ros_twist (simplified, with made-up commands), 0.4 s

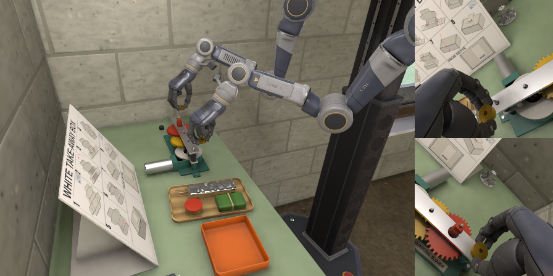R 458 -372 146, 0 0 -100, 100 8 0, 19, tips 15 29 124, 23 64 125, 6 62 125, -10 41 57, -21 40 52. L 483 -134 129, 0 0 -100, -100 8 0, 19, tips 15 -30 124, 24 -62 125, 6 -64 125, -10 -41 57, -21 -40 52. Base. Camera 820 583 601, -38 -77 -51, -90 44 1

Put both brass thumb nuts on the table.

right_twist: {linear: {x: -0.093, y: 0.095, z: -0.004}, angular: {x: -0.01, y: -0.01, z: 0.16}}
right_gripper: {position: 0.004}
right_thumb: {thumb_x: -0.002, thumb_y: -0.003, thumb_z: 0.001}
right_index: {index_x: 0.000, index_y: 0.000, index_z: 0.000}
right_middle: {middle_x: 0.000, middle_y: 0.000, middle_z: 0.000}
right_ring: {ring_x: 0.000, ring_y: 0.004, ring_z: -0.004}
right_little: {little_x: -0.002, little_y: 0.003, little_z: -0.003}
left_twist: {linear: {x: -0.090, y: 0.040, z: -0.022}, angular: {x: 0.00, y: 0.00, z: -0.41}}
left_gripper: {position: 0.004}
left_thumb: {thumb_x: 0.000, thumb_y: 0.000, thumb_z: 0.000}
left_index: {index_x: 0.000, index_y: 0.000, index_z: 0.000}
left_middle: {middle_x: 0.000, middle_y: 0.000, middle_z: 0.000}
left_ring: {ring_x: 0.000, ring_y: -0.004, ring_z: -0.003}
left_little: {little_x: 0.000, little_y: 0.000, little_z: 0.000}
cmd_vel: {linear: {x: 0.000, y: 0.000}, angular: {z: 0.000}}
